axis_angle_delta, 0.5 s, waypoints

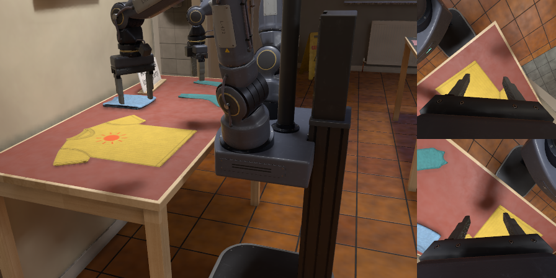R 351 -223 1005, 0 0 -100, -64 77 0, 75. L 364 237 1049, 0 0 -100, 65 76 0, 75. Base. Camera -196 1183 1364, 31 -87 -38, -94 -33 -2

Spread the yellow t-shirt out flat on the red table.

right position: 0.9 6.2 -5.5; rotation: 0.00 -0.01 1.00 25.4; gripper: 5.8
left position: 0.1 -5.5 -8.3; rotation: -0.02 0.01 -1.00 25.3; gripper: 5.8
